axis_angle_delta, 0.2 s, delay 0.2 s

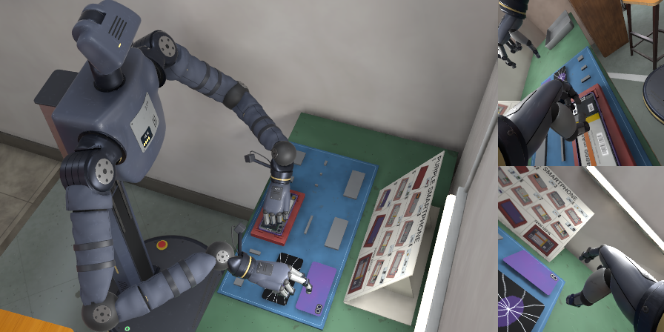R 575 -248 142, 44 -1 -90, 90 6 44, 82, tips 15 0 124, 24 95 126, 6 98 125, -10 40 66, -22 39 60. L 460 14 50, 2 -1 -100, 1 100 -1, 8, tips 17 -30 106, 18 -64 108, 6 -43 74, -10 -40 66, -21 -39 60. Camera 719 -955 1548, -20 60 -78, 96 26 -5

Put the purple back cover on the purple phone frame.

right position: 3.6 4.8 -4.6; rotation: 0.36 0.74 -0.57 9.6; gripper: 6.8; thumb: 0.0 0.7 0.0; index: 0.0 -0.8 0.0; middle: 0.0 -0.9 0.0; ring: 0.0 0.0 0.0; little: -0.1 0.0 0.1
left position: 1.4 5.1 1.3; rotation: -0.17 -0.47 0.87 16.1; gripper: 0.8; thumb: 0.0 0.0 0.0; index: 0.0 -0.1 0.0; middle: 0.0 0.0 -0.1; ring: 0.0 0.0 0.0; little: 0.0 -0.1 -0.1
